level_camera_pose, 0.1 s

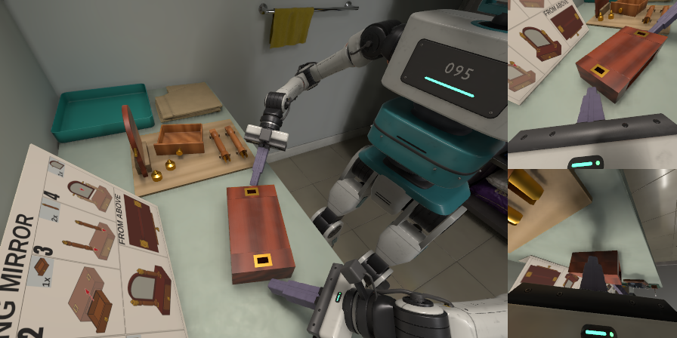R 31 522 478, -23 64 -73, 95 1 -30, 0. L 77 523 179, -65 64 41, 54 0 84, 0. Base. Camera 1367, 4 70 71, 100 -6 0
R508630369477564427595501470000 L519631295435564541554500584000 B500500500

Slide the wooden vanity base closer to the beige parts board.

R508632366476564427595501470000 L518632298435564541554500584000
